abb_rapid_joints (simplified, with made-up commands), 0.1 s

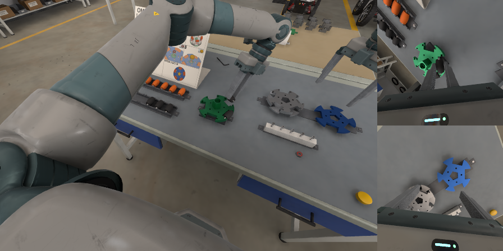R joints 101 26 -101 57 -79 90 -105, 778 -253 136, 0 0 -100, -70 -72 0, 128. L joints 99 9 -109 64 113 -101 106, 644 94 81, -33 24 -91, 73 -54 -41, 25. Torso joints 608. Base. Camera 124 32 525, 54 27 -80, 45 -89 0
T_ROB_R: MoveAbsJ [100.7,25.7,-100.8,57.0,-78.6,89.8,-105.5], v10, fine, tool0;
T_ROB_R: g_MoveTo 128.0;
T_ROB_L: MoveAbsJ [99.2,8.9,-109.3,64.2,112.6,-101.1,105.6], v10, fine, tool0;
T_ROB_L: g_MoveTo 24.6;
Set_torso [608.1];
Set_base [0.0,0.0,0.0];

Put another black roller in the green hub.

T_ROB_R: MoveAbsJ [100.7,25.7,-100.8,56.9,-78.6,89.8,-105.5], v10, fine, tool0;
T_ROB_L: MoveAbsJ [98.8,8.7,-109.4,63.9,112.3,-100.9,105.5], v40, fine, tool0;
T_ROB_L: g_MoveTo 0.1;
